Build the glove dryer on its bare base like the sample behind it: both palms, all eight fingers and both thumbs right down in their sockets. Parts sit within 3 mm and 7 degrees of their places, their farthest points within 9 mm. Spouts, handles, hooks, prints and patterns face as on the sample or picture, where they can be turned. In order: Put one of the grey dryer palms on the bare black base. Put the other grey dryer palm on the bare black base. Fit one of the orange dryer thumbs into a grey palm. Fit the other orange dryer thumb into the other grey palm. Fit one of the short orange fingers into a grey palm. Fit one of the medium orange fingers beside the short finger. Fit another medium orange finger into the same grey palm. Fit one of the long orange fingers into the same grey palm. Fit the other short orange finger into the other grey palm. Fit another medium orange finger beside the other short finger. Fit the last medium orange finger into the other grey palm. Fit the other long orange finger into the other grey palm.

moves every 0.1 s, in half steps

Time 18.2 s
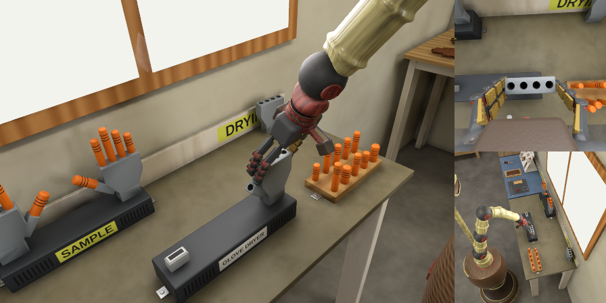C534 R519620406473591532577500563104e600478356

R504524499
R504512499
R504500499
R504496499
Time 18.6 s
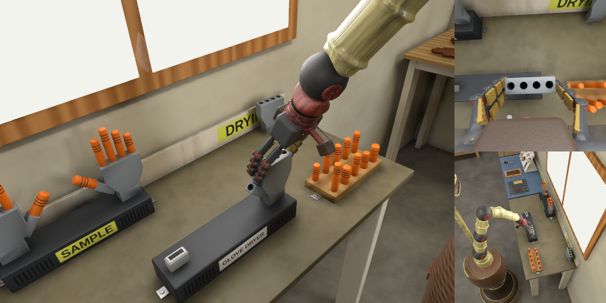C534 R519620406473591532577500563103e600478356

hold
hold
R506494498
hold
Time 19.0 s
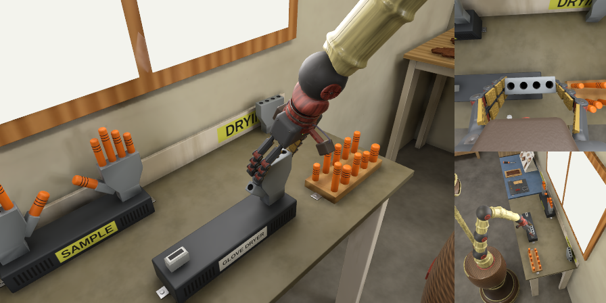C534 R519620406473591532577501563103e600478356

hold
hold
R506496498500500500529
hold
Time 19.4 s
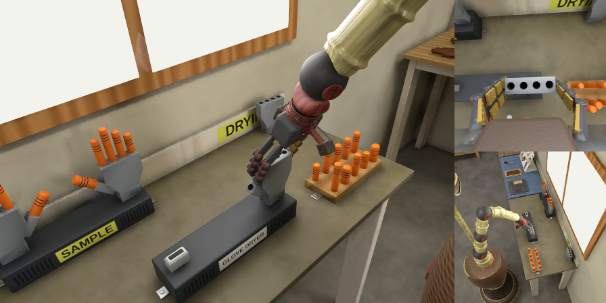C534 R519620406473591532577501563103e601477355

hold
R504496499
hold
hold
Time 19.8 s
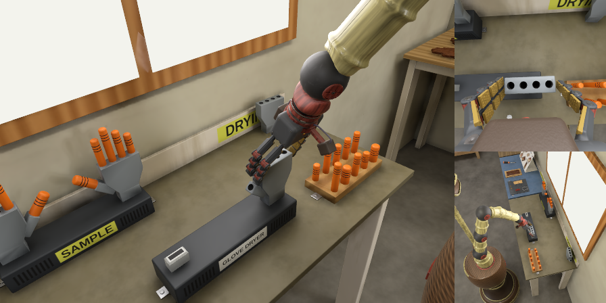C534 R519620406473591532577500563121e601477355

hold
hold
R504496499
R504488499
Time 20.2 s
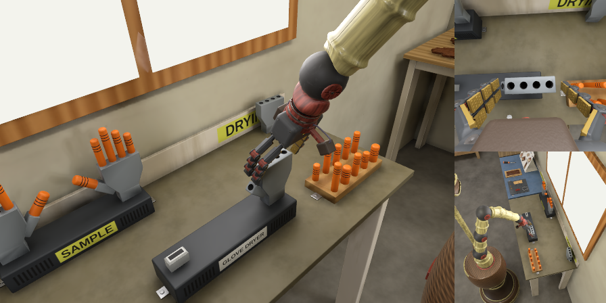C534 R519620406474591532577500563132e601477355

R505476496
R507462502
R512454513
R517460545500502500500
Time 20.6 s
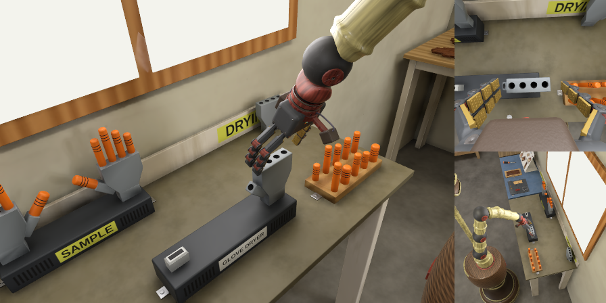C534 R520613407473591532577501563132e605475354

R519470578
R520484604500504500500
R519490613
R519496613502504501500
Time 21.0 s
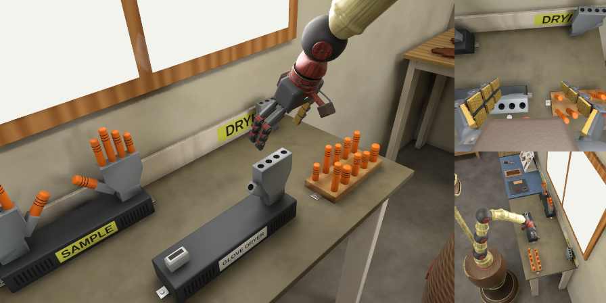C534 R524610428474591532578501562132e606476360

R518498611504504501500
R518500611504506501500
R518502611
R519506613502506501500
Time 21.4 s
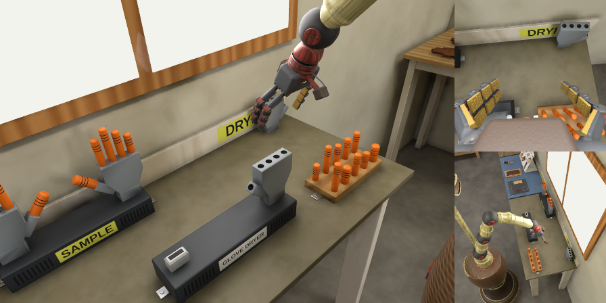C534 R527611450474591533580501560132e604480370

R517508614504506501500
R517510614504506501500
R516512612504504501500
R516514612502504501500
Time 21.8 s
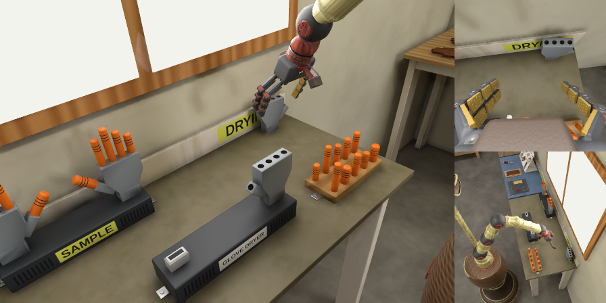C534 R530614473475590535582501557132e601486383

R514514612504504501500
R512516611504504501500
R511520609504504501500
R510524603502504501500
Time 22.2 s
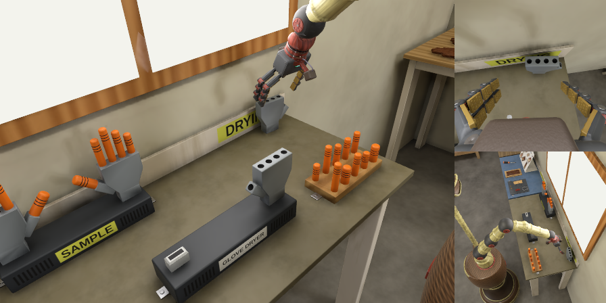C534 R532618496476590537584500554132e598494396

R509526593502504501500
R504524567
R500520539
R498510515
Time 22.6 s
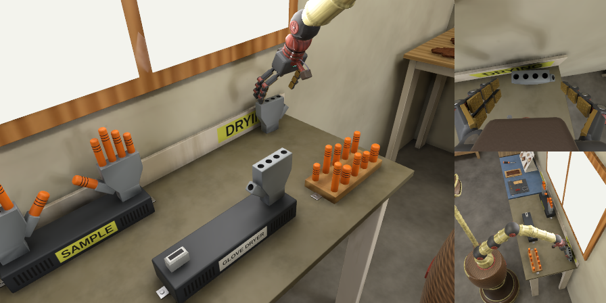C534 R532623508476589537585501553132e596503406

hold
hold
hold
hold
hold
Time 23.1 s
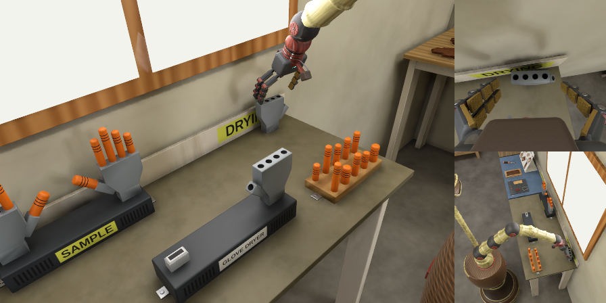C534 R532624508476589538585500553132e596503407

hold
R499494498
hold
hold
hold
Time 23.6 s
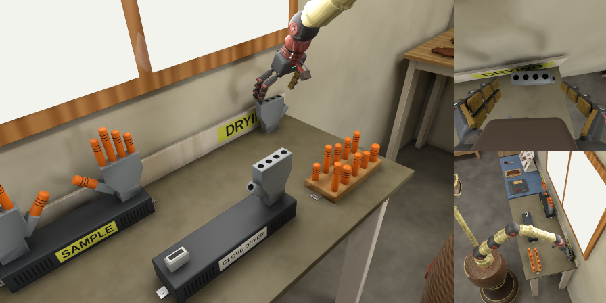C534 R532623508476589538585500553132e596503407

R499508502
R494522508
R492538515
R489544520
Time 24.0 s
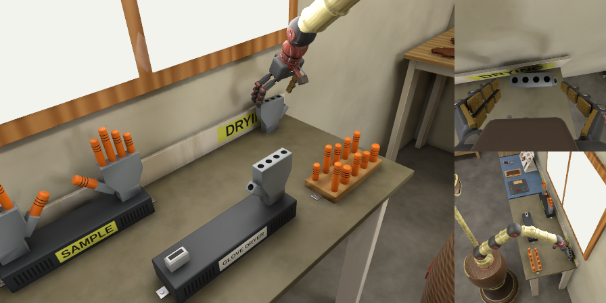C534 R531629511476589538585500553132e594507409

R492542517
R495530512502502499500
R497512505
hold
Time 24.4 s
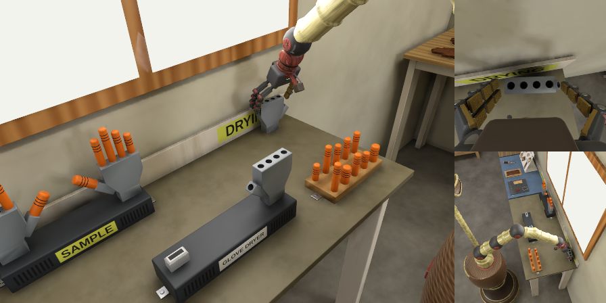C534 R529635514476589539585500553132e592512413

hold
hold
hold
R502498499500500500463
hold
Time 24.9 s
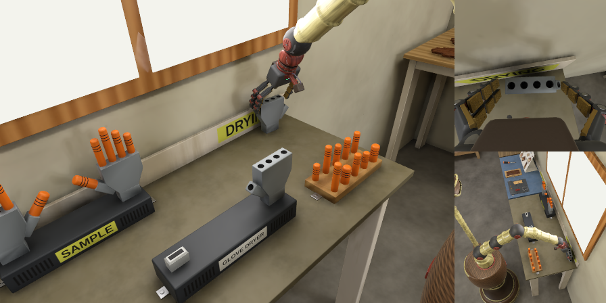C534 R529635513476589539585500553132e592512413

hold
hold
hold
hold
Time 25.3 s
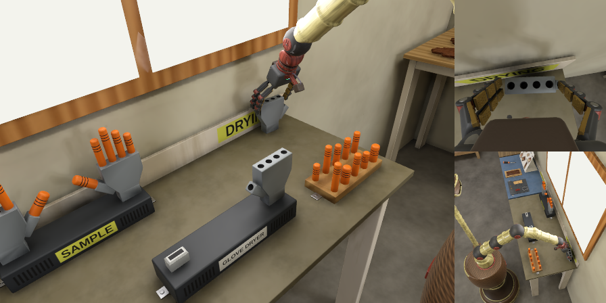C534 R529635514476589539585500553119e592512413

hold
hold
hold
hold
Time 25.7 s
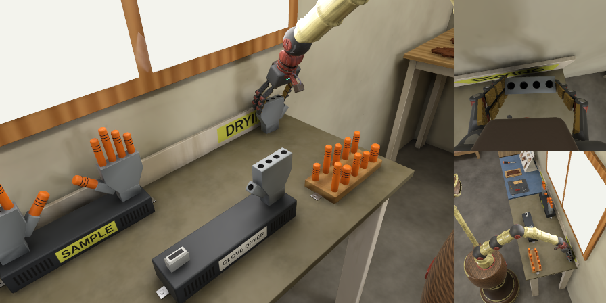C534 R529635514476589539585500553104e592512413

hold
hold
R501490498
R501478498
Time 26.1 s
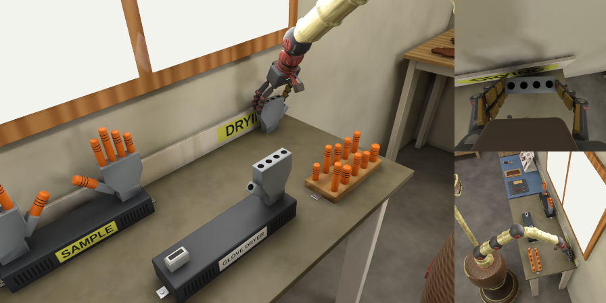C534 R529635513476589539585500553103e592512413

R497462488
R490452472501498502500
R478450444
R467454420500498500500
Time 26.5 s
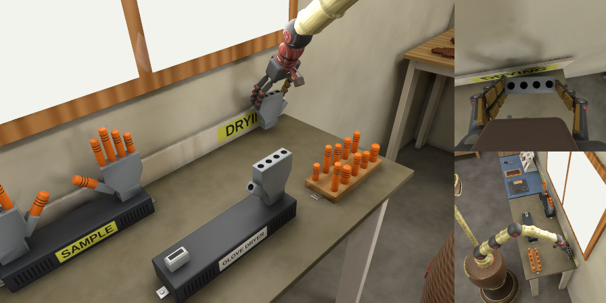C534 R527627509475589539585500553103e593506408

R460460401
R457466396499498498500
R456470394
R456474394498496501500
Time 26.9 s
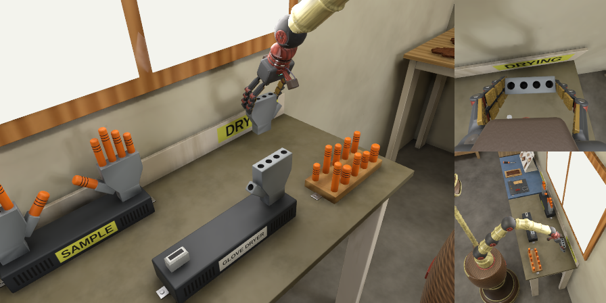C534 R519621489476589539584499554103e591497395

R458476393
R459476395498496501500
R459478395
R456478394
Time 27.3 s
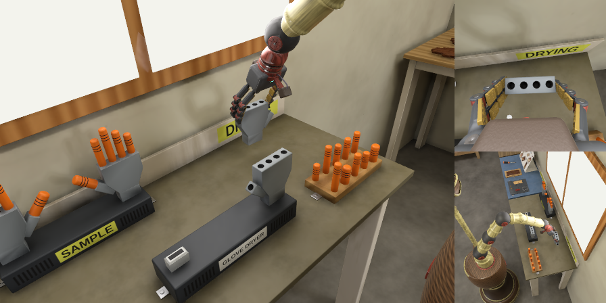C534 R510616467475589538583500556103e589491383

R456480394500496500500
R458480393
R461482395498496501500
R459480395
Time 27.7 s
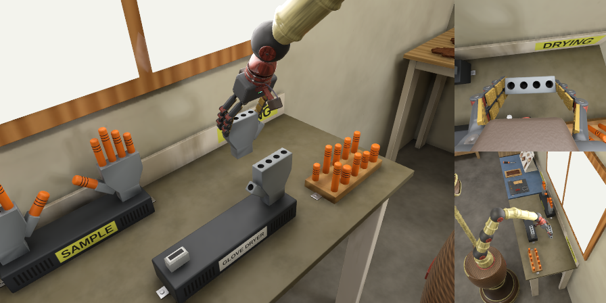C534 R500613446474589538582499557103e588487372

R459484395498496501500
R457482396
R459486395498496501500
R458484393
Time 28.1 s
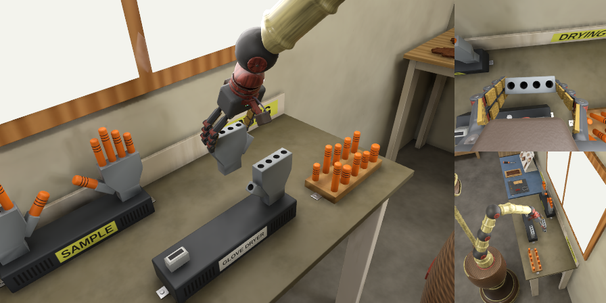C534 R491611425473589537581499559103e586486363

R460484393498496501500
R458484393
R459486395500496500500
R459488395
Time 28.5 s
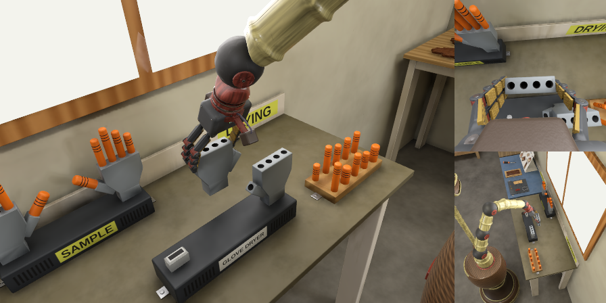C534 R482608403473589537580499560103e584485354

R459490395498496501500
R458490393
R458492393498496501500
R460494393
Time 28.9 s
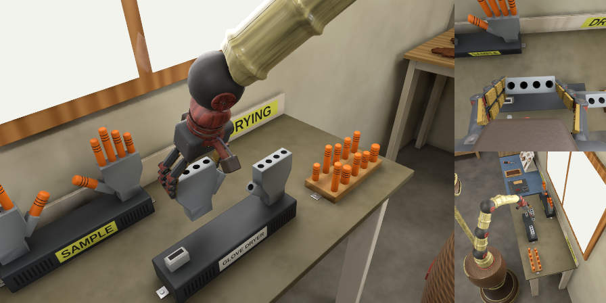C534 R473607382473589536579499562103e580487346

R459496397
R463500404
R470504423498498501500
R482506449
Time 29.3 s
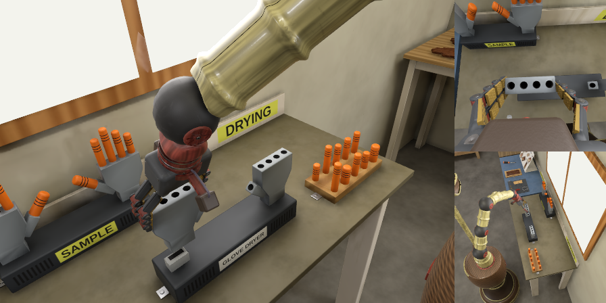C534 R465608363473589536578499562103e574490338

R493506473
R500500492501498502500
hold
hold
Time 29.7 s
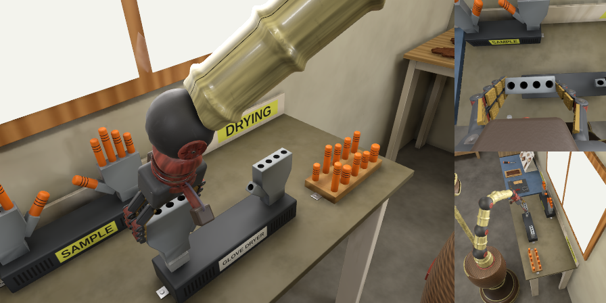C534 R463609360471589535577500563103e573491337

hold
hold
hold
hold
R507494502
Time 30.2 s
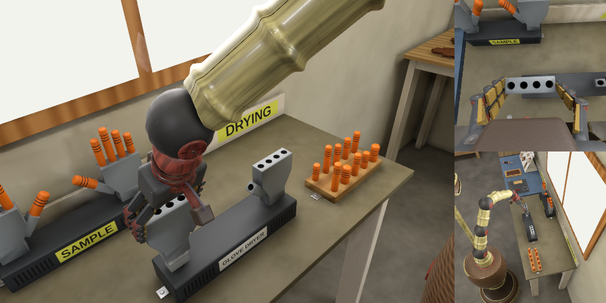C534 R463609360472589535577500563103e573491337

hold
hold
hold
hold
R500502500
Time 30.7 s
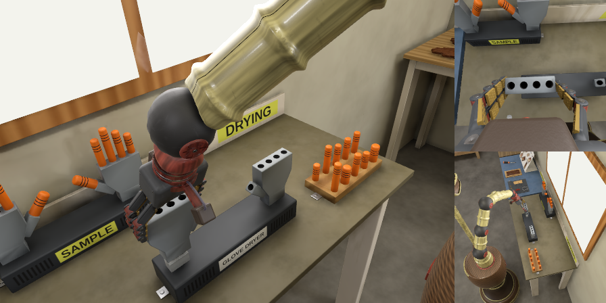C534 R463609360472589535577500563103e573491337

R499508502499502498500
R499512502
R501512502500500500500
R504514499
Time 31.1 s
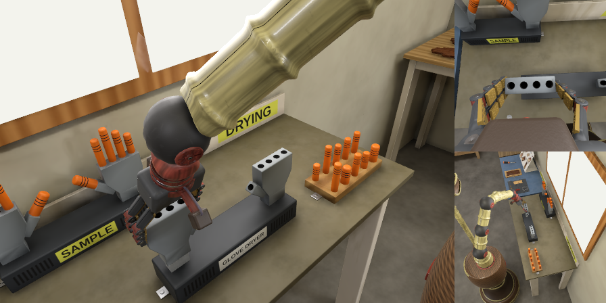C534 R462613360473589535578499563103e571493337

R506514498
R504518499
R504524499
R504534501
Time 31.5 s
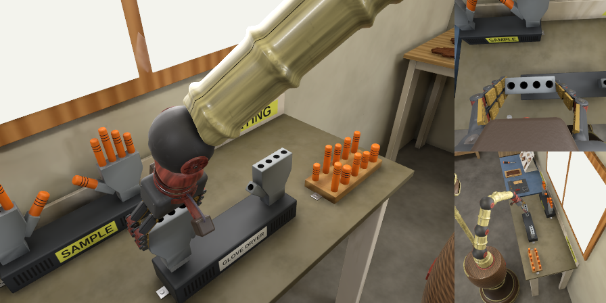C534 R463615360472589536578499563103e569494337

R502540501
R502542501
R504540501
R504532501
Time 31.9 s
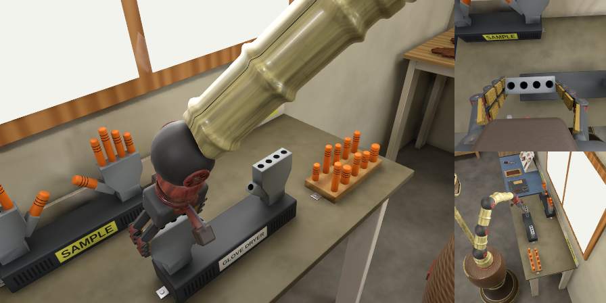C534 R463620360472589536578499563104e567496337

hold
R504514499
R504502499
R504500499
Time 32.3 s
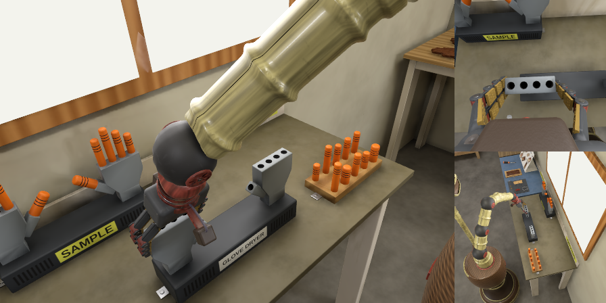C534 R463620360472589536578499563103e567496337

hold
hold
R506494498500500500500
hold
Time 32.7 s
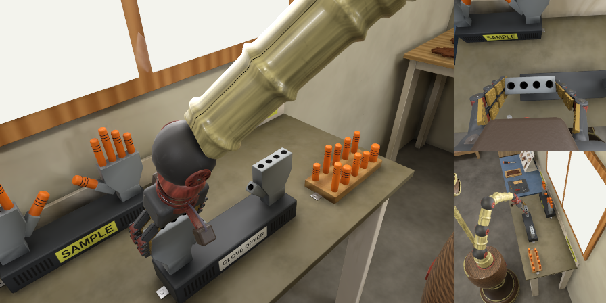C534 R463620360472589536578499563103e568495337

hold
hold
R504494501500500500528
hold
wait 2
